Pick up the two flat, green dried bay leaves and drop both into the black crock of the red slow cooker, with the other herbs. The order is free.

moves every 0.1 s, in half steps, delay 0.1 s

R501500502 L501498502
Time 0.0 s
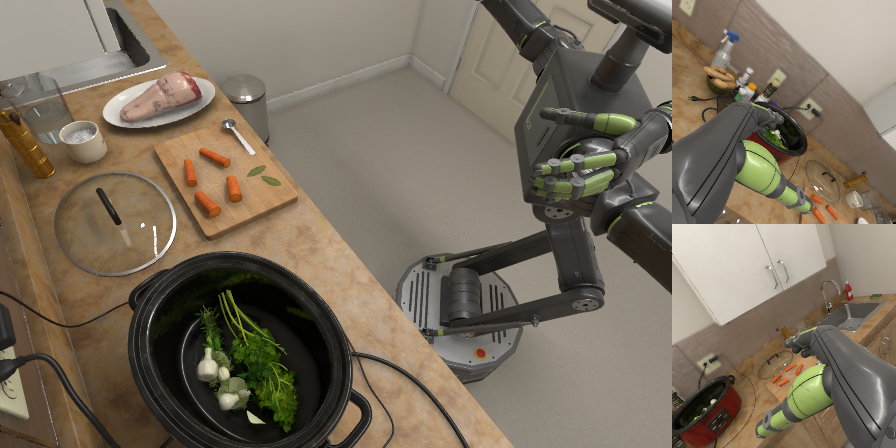C553 R575572468453541422411479541096t515488623i521606624m504606625r487607622l472604602e609608552 L573582352410526536535494593096t515512623i521394624m504394625r487393622l472396602e647614303

Lm500502500
Li498500500m500519499r500511501l500502501
R498498501 Li496500500m500544485r500542494l502524507
L498500501i495500500m502554462r502563467l506554496
Lm502540457r503550448l507560468
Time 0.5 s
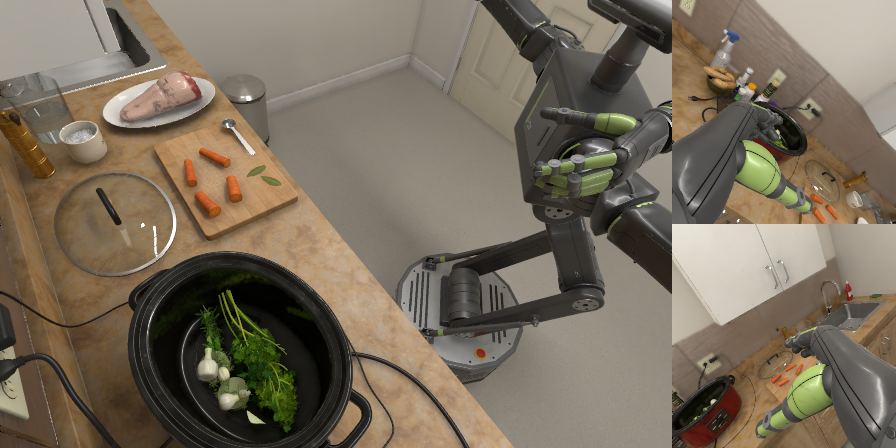C553 R575572468454541422411479541096t515488623i521606624m504606625r487607622l472604602e609608552 L573582352410526536535494593085t515512623i518395624m504429617r487424620l473412608e647614303

Li498500500m502517470l505537455
Ll501510465
Lm500501494l500500486
L499498503t500499500i500501500m500500495r500499495l500499494
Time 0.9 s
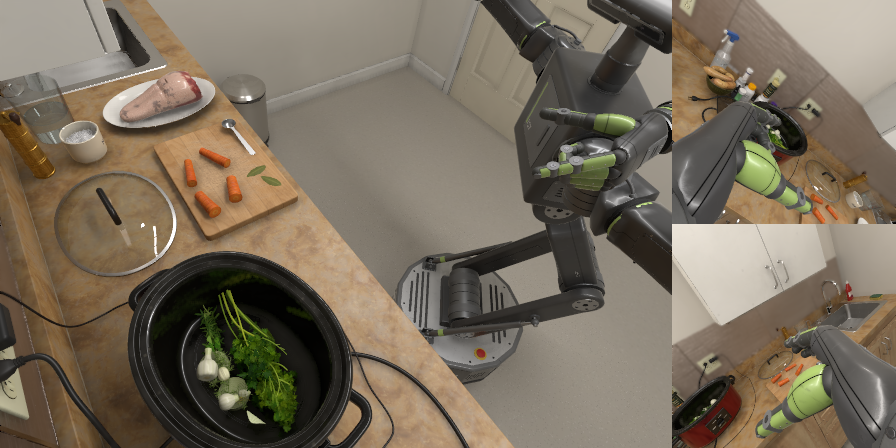C553 R575572468454541422411479541096t515488623i521606624m504606625r487607622l472604602e609608552 L573582352410526536535494593071t515512623i515395624m506457579r490461571l478461564e647614303

L489504500496504495500t500488501i500511501
L473512498494512490500t500485501i500513501
L454522497489522483500t500487499i500515495
L433532499480530478500t500489493i500514487
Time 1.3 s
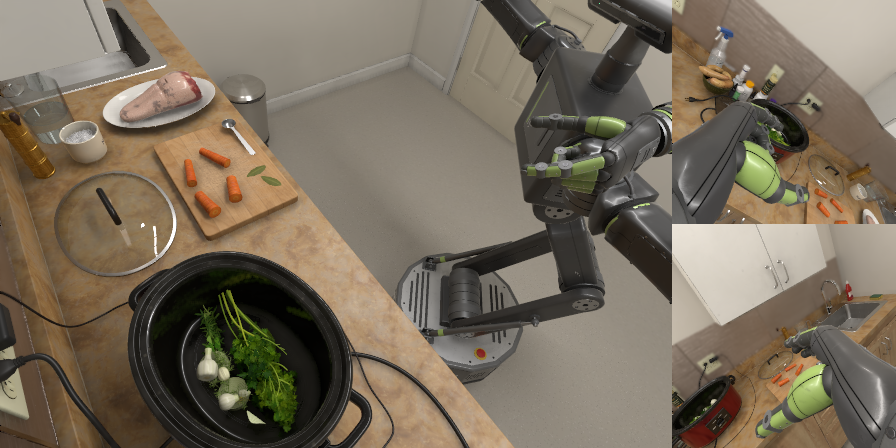C553 R576572468453541422411478541096t515488623i521606624m504606625r487607622l472604602e609608552 L569584352414532540541495591052t515499624i515407625m506457574r490460566l479461560e644616302

L421538506475536476500t500487484i500513483
R499500503 L418542516471542477500t501490485i501510489
L420544520470544480500t501490489i501509495
L422546521470546484500t500496496i500503499
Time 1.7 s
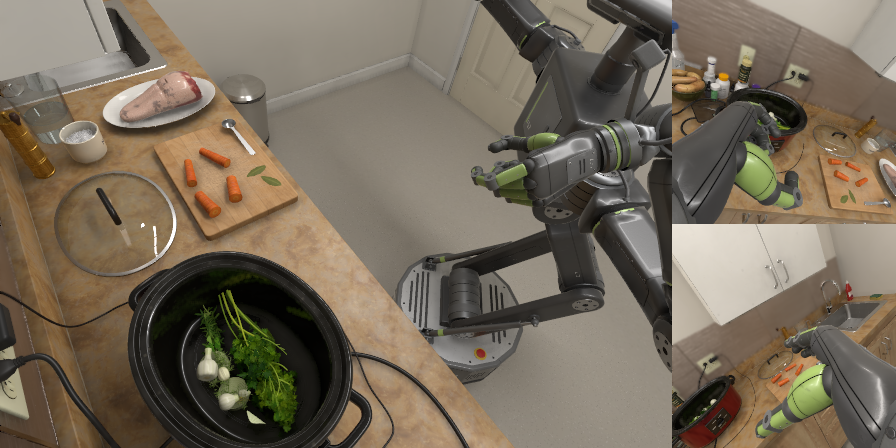C553 R575572468454541422411479541096t515488623i521606624m504606625r487607622l472604602e609608552 L553594354436555554565502576029t516485609i516424608m506457574r490460566l479461560e631621300

L423544523469546489500t500496499i500503500
L424542526470546495500t500497499i501503499
L427542532470548499500t501490497i502510496m500500498r500500497l500500498
L430540535469548504500t500497499i500504499m500500499r500500499l500500499
